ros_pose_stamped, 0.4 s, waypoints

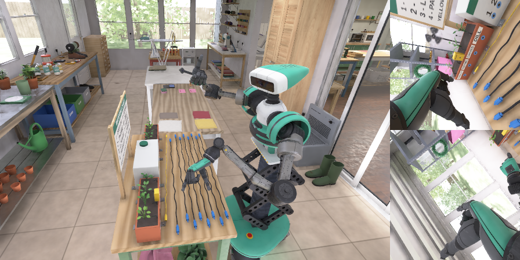R 482 73 638, -4 61 79, 37 75 -55, 72, tips 15 -12 123, 15 105 124, 6 44 74, -10 40 67, -21 39 60. L 518 338 169, 6 59 -80, -100 3 -5, 71, tips 15 12 123, 15 -104 124, 6 -44 74, -10 -40 66, -21 -39 60. Base. Camera 640 1030 864, -14 -86 -49, -99 14 3
right_pose: {position: {x: 0.4820, y: 0.0729, z: 0.6378}, orientation: {x: -0.313, y: -0.079, z: -0.171, w: 0.931}}
right_gripper: {position: 0.0718}
right_thumb: {thumb_x: 0.0151, thumb_y: -0.0123, thumb_z: 0.1230}
right_index: {index_x: 0.0149, index_y: 0.1055, index_z: 0.1236}
right_middle: {middle_x: 0.0060, middle_y: 0.0436, middle_z: 0.0745}
right_ring: {ring_x: -0.0099, ring_y: 0.0402, ring_z: 0.0665}
right_little: {little_x: -0.0214, little_y: 0.0387, little_z: 0.0598}
left_pose: {position: {x: 0.5181, y: 0.3379, z: 0.1691}, orientation: {x: -0.666, y: 0.678, z: 0.200, w: 0.240}}
left_gripper: {position: 0.0710}
left_thumb: {thumb_x: 0.0151, thumb_y: 0.0123, thumb_z: 0.1230}
left_index: {index_x: 0.0152, index_y: -0.1037, index_z: 0.1244}
left_middle: {middle_x: 0.0060, middle_y: -0.0437, middle_z: 0.0743}
left_ring: {ring_x: -0.0097, ring_y: -0.0400, ring_z: 0.0662}
left_little: {little_x: -0.0215, little_y: -0.0389, little_z: 0.0595}
base: {forward: 0.0000, left: 0.0000, turn_left: 0.000}

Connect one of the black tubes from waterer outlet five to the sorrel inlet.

right_pose: {position: {x: 0.5737, y: -0.0616, z: 0.6078}, orientation: {x: 0.008, y: 0.331, z: -0.047, w: 0.942}}
right_thumb: {thumb_x: 0.0149, thumb_y: -0.0120, thumb_z: 0.1231}
right_index: {index_x: 0.0154, index_y: 0.1057, index_z: 0.1242}
right_middle: {middle_x: 0.0061, middle_y: 0.0434, middle_z: 0.0744}
right_ring: {ring_x: -0.0100, ring_y: 0.0395, ring_z: 0.0675}
right_little: {little_x: -0.0212, little_y: 0.0387, little_z: 0.0597}
left_pose: {position: {x: 0.5181, y: 0.3375, z: 0.1697}, orientation: {x: -0.666, y: 0.678, z: 0.200, w: 0.240}}
left_gripper: {position: 0.0712}
left_thumb: {thumb_x: 0.0150, thumb_y: 0.0120, thumb_z: 0.1231}
left_index: {index_x: 0.0151, index_y: -0.1057, index_z: 0.1242}
left_middle: {middle_x: 0.0060, middle_y: -0.0437, middle_z: 0.0742}
left_ring: {ring_x: -0.0098, ring_y: -0.0402, ring_z: 0.0663}
left_little: {little_x: -0.0214, little_y: -0.0386, little_z: 0.0592}
base: {forward: 0.0003, left: 0.0005, turn_left: 0.001}
